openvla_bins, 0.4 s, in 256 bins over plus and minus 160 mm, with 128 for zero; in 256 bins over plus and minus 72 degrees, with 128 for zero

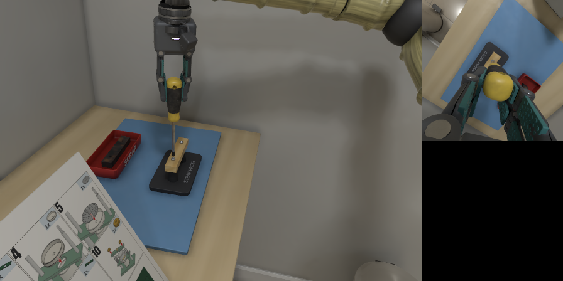R -82 -112 732, -8 85 52, -98 2 -18, 31. Base. Camera 1360, 7 -85 -53

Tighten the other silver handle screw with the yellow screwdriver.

127 128 128 129 117 121 49 128 128 128
